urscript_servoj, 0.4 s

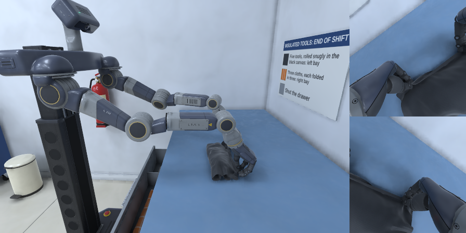R joints -4 68 -2 20 6 -61 6, 727 -129 843, -18 12 -98, 98 0 -19, 0, tips 15 43 124, 23 49 125, 4 49 126, -12 47 122, -27 49 109. L joints -3 69 -39 23 33 -61 21, 715 64 850, -19 -12 -97, -98 0 19, 0, tips 13 -41 126, 22 -51 126, 4 -52 127, -13 -47 122, -28 -49 109. Torso joints 568. Base. Camera 553 -802 1282, -11 95 -30, 99 11 -4
servoj([-0.0644, 1.1822, -0.0392, 0.3566, 0.1098, -1.0668, 0.1099]) # right
rq_move(255) # right
set_thumb([0.015, 0.043, 0.124]) # right
set_index([0.023, 0.049, 0.125]) # right
set_middle([0.004, 0.049, 0.126]) # right
set_ring([-0.012, 0.047, 0.122]) # right
set_little([-0.027, 0.049, 0.109]) # right
servoj([-0.0570, 1.2125, -0.6797, 0.4064, 0.5828, -1.0682, 0.3714]) # left
rq_move(255) # left
set_thumb([0.013, -0.041, 0.126]) # left
set_index([0.022, -0.051, 0.126]) # left
set_middle([0.004, -0.052, 0.127]) # left
set_ring([-0.013, -0.047, 0.122]) # left
set_little([-0.028, -0.049, 0.109]) # left
set_torso([0.568])
set_base([0.000, 0.000, 0.0000])

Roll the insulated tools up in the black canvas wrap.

servoj([-0.0633, 1.1755, -0.0393, 0.3607, 0.1090, -1.0627, 0.1091]) # right
set_thumb([0.017, 0.063, 0.116]) # right
set_index([0.020, 0.038, 0.121]) # right
set_middle([0.005, 0.043, 0.123]) # right
set_ring([-0.013, 0.048, 0.122]) # right
set_little([-0.027, 0.050, 0.109]) # right
servoj([-0.0576, 1.2092, -0.6794, 0.4046, 0.5813, -1.0625, 0.3714]) # left
set_thumb([0.016, -0.055, 0.122]) # left
set_index([0.020, -0.041, 0.122]) # left
set_middle([0.005, -0.044, 0.123]) # left
set_base([0.000, 0.000, -0.0003])
